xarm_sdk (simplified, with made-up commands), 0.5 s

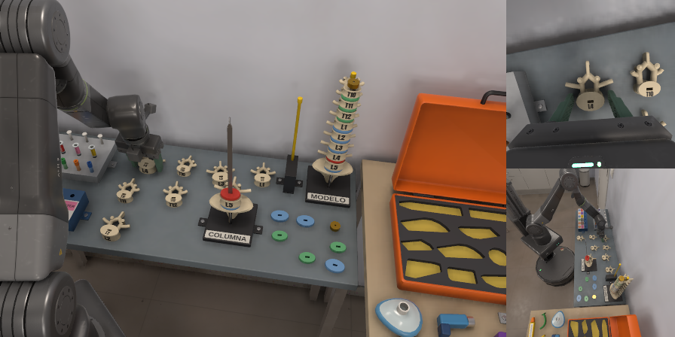R 464 370 19, 14 10 -98, 58 -81 0, 64. Base. Camera 110 -445 903, 47 50 -72, 75 -66 3
arm.set_servo_cartesian([463.8, 370.5, 18.8, 179.9, -10.0, 35.8])
arm.set_gripper_position(495)
base.move(0.0, 0.0, 0.0)

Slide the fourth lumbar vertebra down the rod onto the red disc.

arm.set_servo_cartesian([464.0, 370.3, 17.1, 179.9, -10.0, 35.8])
arm.set_gripper_position(355)
base.move(0.1, -0.1, 0.0)
